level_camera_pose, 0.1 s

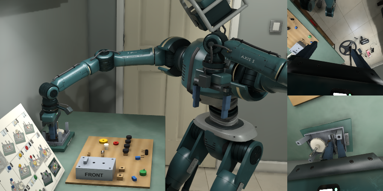R -369 616 1368, 1 99 14, -5 14 -99, 15. L 219 357 1026, 0 100 0, 60 0 -80, 110. Base. Camera 671, 1 30 95, 100 -3 0
R408654592501599514495514401015 L555589507500600500560500420110 B500500500

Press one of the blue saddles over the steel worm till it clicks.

R408650592
